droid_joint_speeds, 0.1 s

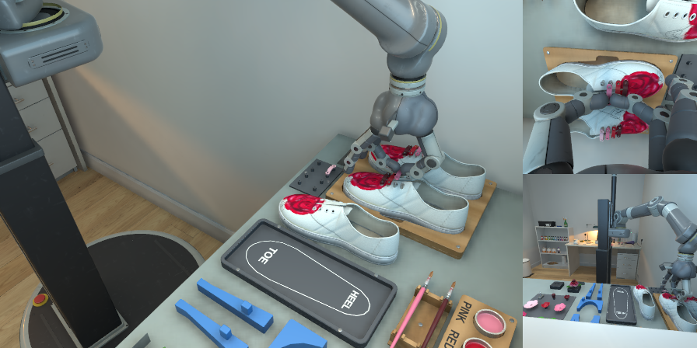R joints 38 77 -45 56 31 68 163, 453 -630 102, 2 -8 -100, -18 98 -9, 1, tips 0 -14 158, 30 96 176, 0 10 160, -30 96 176. Torso joints 848. Base. Camera -174 -943 645, 50 59 -63, 73 -68 -5

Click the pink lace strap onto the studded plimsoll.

[0.02, 0.08, 0.01, -0.09, 0.02, -0.01, 0.03, 1.00, 0.000, 0.028, -0.023, 0.000, 0.012, -0.006, 0.000, -0.049, -0.033, 0.000, 0.012, -0.006, 0.000, 0.000, 0.000, 0.00]
